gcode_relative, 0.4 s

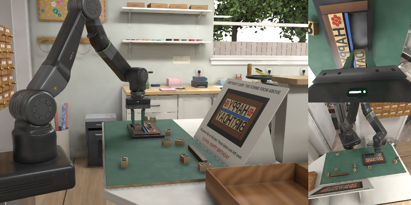R 521 140 47, 0 0 -100, -95 30 0, 33. Camera -27 -1054 355, 46 87 -16, 88 -47 0

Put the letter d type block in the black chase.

G91 G1 X-0.4 Y0.5 Z-3.8 A-0.1 B0.2 C0.0 S48.1
